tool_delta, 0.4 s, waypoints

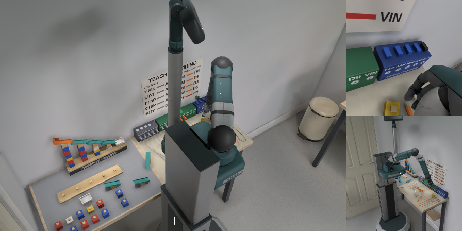R 221 1375 1356, -27 95 -17, 40 27 88, 17, tips 17 24 106, 17 70 108, 6 44 74. Base. Camera 1449, 1 71 70, 100 -1 0

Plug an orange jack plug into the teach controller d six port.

R454536503476478468501t500499500i500500500m500500500 B500500500
